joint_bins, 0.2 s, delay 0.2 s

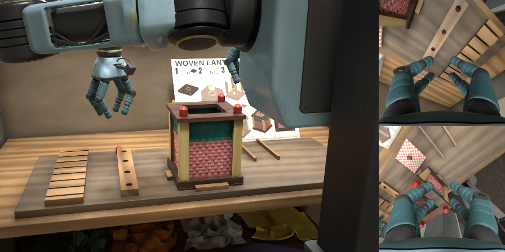R joints 105 15 -94 96 -76 88 32, 412 20 261, 0 0 -100, -66 -75 0, 30, tips 19 -23 131, 19 23 131, -19 23 131, -19 -23 131. L joints 67 71 -66 105 82 -93 -25, 461 355 184, 3 1 -100, -55 84 -1, 30, tips 18 23 131, 19 -23 131, -19 -23 131, -19 23 131. Torso joints 732. Base. Camera -477 366 414, 94 -21 -28, -21 -98 0

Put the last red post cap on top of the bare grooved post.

125 135 126 113 125 130 106 67 128 128 128 128 128 128 128 128 128 128 128 128 130 96 121 78 120 143 93 68 128 128 128 128 128 128 128 128 128 128 128 128 128 128 128 128
